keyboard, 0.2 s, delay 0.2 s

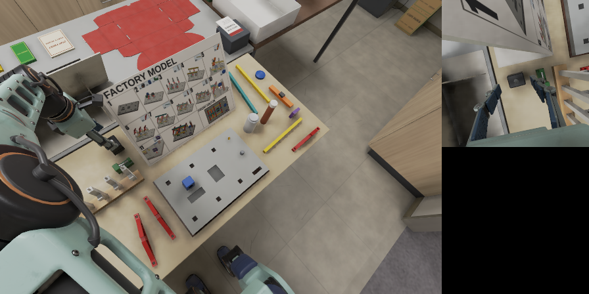R -312 643 297, 13 99 11, 67 0 -74, 77. Base. Camera 741, 10 92 39, 99 -10 0

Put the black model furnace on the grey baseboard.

-
